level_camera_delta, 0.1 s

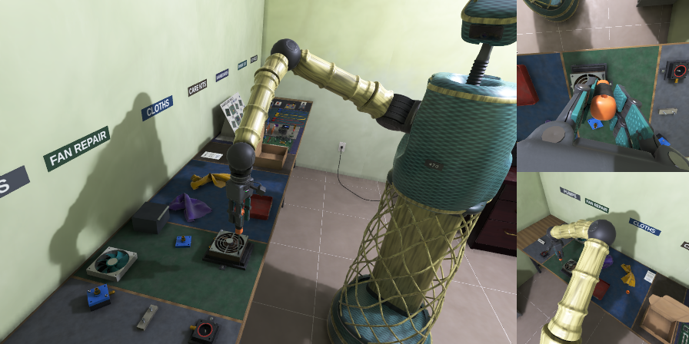R -29 625 813, 0 100 0, -56 0 -83, 31. Base. Camera 858, 3 48 88, 100 -6 0

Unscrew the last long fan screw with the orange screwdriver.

R500503499500445501469 B500500500
